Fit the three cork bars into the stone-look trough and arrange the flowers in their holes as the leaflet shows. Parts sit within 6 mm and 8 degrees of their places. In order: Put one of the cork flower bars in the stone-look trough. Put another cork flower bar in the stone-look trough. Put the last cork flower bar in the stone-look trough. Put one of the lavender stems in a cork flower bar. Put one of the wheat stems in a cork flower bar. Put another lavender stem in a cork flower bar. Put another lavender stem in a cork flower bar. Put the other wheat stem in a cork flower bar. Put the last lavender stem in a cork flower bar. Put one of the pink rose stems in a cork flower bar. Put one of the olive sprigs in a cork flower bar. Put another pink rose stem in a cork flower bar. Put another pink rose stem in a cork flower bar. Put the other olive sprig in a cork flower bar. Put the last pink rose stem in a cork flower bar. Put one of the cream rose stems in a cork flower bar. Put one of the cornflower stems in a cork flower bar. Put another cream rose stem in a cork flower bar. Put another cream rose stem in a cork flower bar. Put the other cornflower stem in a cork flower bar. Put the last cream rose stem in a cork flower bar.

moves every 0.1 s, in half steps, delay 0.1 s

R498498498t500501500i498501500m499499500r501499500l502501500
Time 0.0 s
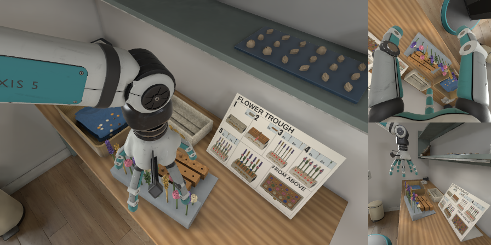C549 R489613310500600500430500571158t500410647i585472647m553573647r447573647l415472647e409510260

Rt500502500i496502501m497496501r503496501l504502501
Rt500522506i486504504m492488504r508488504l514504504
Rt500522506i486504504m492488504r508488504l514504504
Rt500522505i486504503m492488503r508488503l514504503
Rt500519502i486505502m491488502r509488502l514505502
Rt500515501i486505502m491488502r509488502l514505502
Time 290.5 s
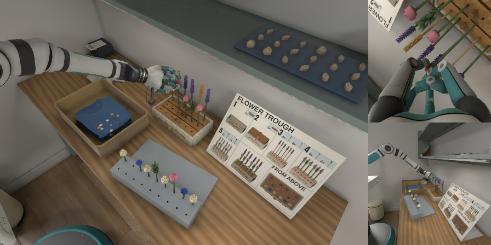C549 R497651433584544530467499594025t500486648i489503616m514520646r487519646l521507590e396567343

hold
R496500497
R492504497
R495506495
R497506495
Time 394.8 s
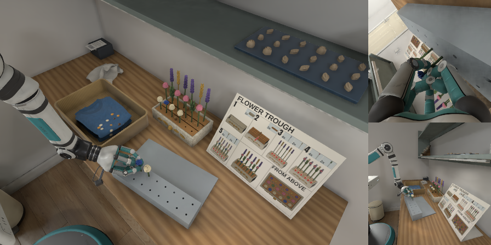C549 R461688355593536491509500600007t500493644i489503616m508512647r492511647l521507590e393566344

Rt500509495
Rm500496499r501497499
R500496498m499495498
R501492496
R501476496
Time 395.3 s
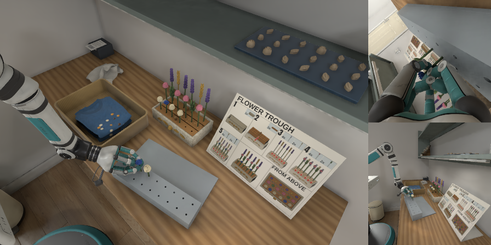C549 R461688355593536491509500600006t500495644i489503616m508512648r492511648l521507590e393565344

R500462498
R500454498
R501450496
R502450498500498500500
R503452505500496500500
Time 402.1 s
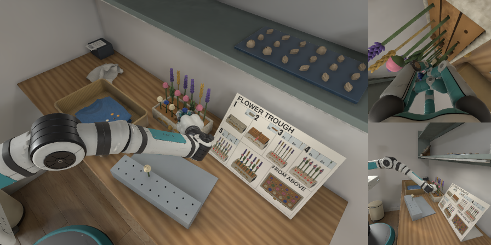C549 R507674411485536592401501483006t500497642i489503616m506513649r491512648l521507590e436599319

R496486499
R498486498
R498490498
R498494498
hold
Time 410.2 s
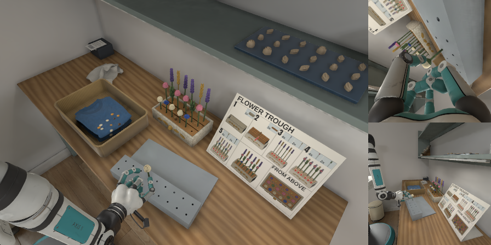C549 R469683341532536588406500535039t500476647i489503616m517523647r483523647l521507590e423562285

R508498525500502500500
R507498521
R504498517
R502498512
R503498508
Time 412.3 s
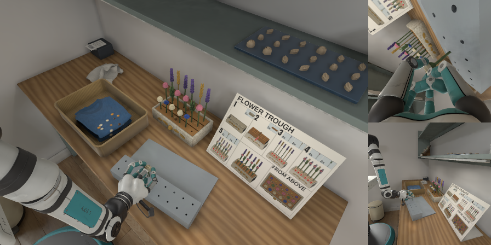C549 R472683348533536587406500535025t500484649i489503616m513518646r487518646l521507590e423563291

R498496498
R498490498
R498476500
R498464500
R498456500
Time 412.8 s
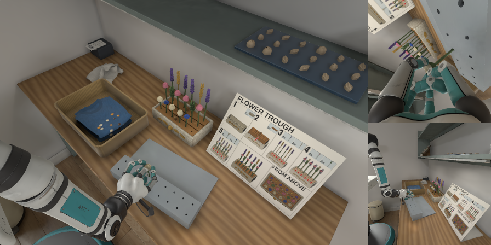C549 R472679348533536587406500535025t500484649i489503616m513518646r487518646l521507590e422561291

R498452500
R500450500
R501448504500498500500
R515444520500494498500
R533440537500490498500
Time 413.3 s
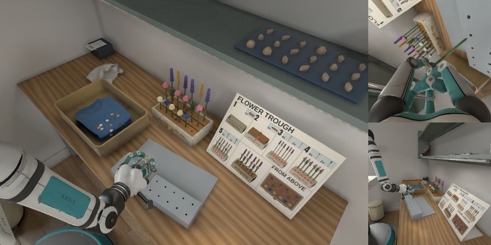C549 R473664351532536588406501534025t500484649i489503616m513518646r487518646l521507590e410550291

R549448555500488498500
R559456569500486498500
R564466576500484498500
R566472576500482498500
R566480578500482498500
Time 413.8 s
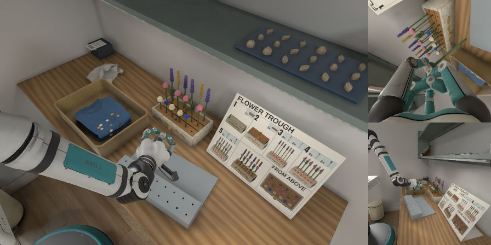C549 R490654370519536592402502519025t500484649i489503616m513518646r487518646l521507590e413554298

R564484578500484498500
R562490576500484498500
R560496573500484498500
R555502570500484498500
R549506566500484498500
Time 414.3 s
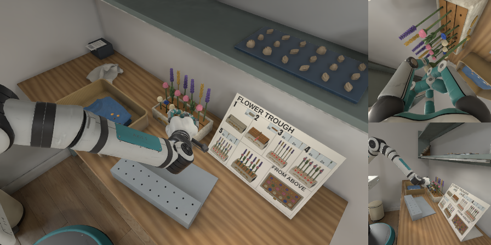C549 R505652389505536593400503504025t500484649i489503616m513518646r487518646l521507590e423566305

R542514559502486500500
R533520551502488500500
R521524539502490500500
R508526525504494503500
R502530512
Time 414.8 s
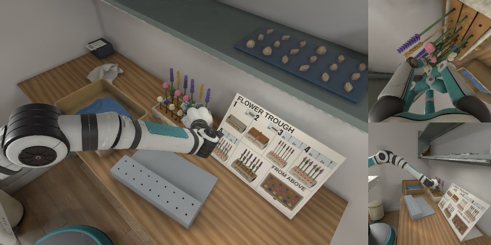C549 R515658404492535593400502491025t500484649i489503616m513518646r487518646l521507590e434589314

R499532504
R498530500
R498526498
R498514498
R498504498
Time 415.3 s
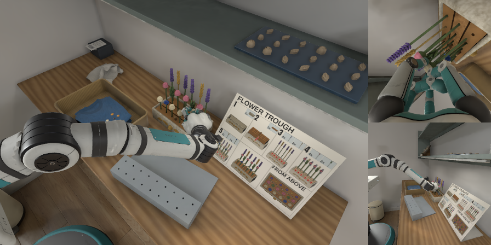C549 R515666405492534594400502491025t500484649i489503616m513518646r487518646l521507590e436594315

hold
hold
hold
R496500497
R497502495
R497502493
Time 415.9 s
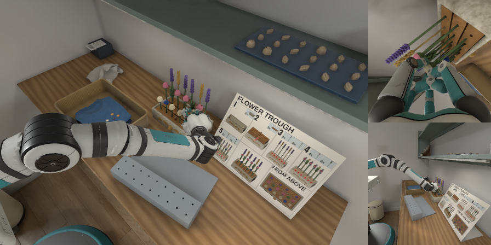C549 R515666405492534594400502491025t500484649i489503616m513518646r487518646l521507590e436594315

R497504495
R496504497
R498506498
R498506498
R498504500
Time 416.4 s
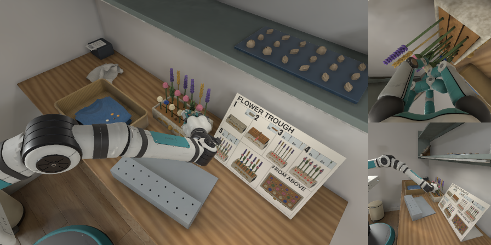C549 R514668404492534594400502491025t500484649i489503616m513518646r487518646l521507590e436595314

R498504500
R498504500
hold
hold
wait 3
R498502498
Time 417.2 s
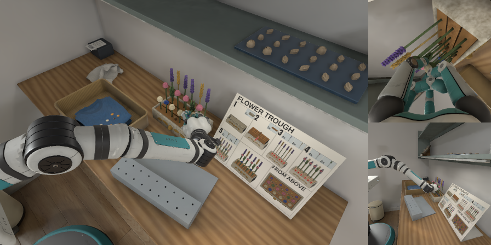C549 R514670404493534594400502491025t500484649i489503616m513518646r487518646l521507590e437596315

R498506500498500500500
R498510500
R496514499
R496518499500500498500
R498520500
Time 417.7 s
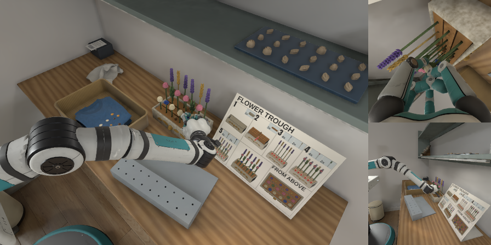C549 R514674404493535593400503491025t500484649i489503616m513518646r487518646l521507590e437598315

R498520500
R498520500
R498514500
R498510500
R498506498
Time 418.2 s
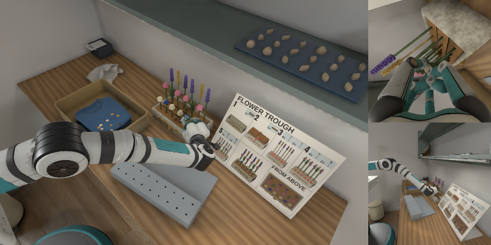C549 R514679404493535593400503491025t500484649i489503616m513518646r487518646l521507590e438602315

R498504498
hold
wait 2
Rt500496500m502502500r498502500
hold
Rt500496500
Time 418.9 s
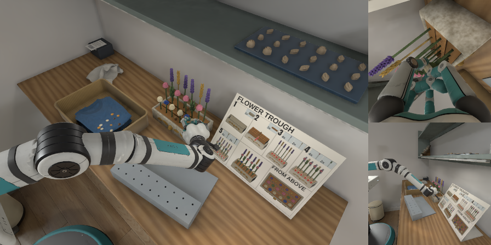C549 R514680404493535593400503491026t500483649i489503616m513519646r487518646l521507590e438603315

Rt500495500m501502500r499502500
Rt500495500m502503500r498503500
Rt500495500m502503501r498503501
Rt500495500
Rt500497500
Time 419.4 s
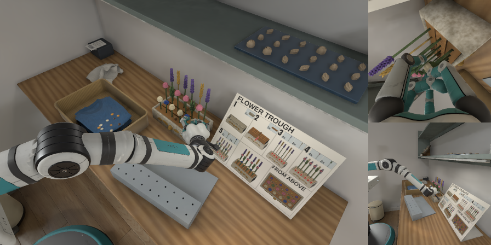C549 R514680404493535593400503491037t500475649i489503616m516522646r484522646l521507590e438603315

Rt500500499
hold
Rt500502498
hold
R499498496t500501499
R498498484
R500496470
R502494460
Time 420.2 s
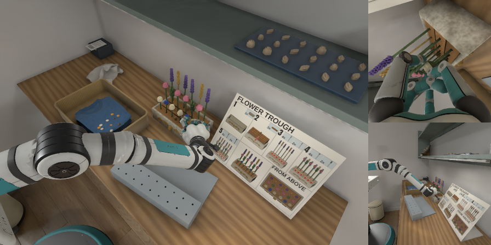C549 R514680402493535593400503491038t500475647i489503616m517523647r483523647l521507590e438601314

R502494456
R497488451
R492476444
R485460437
R480446430
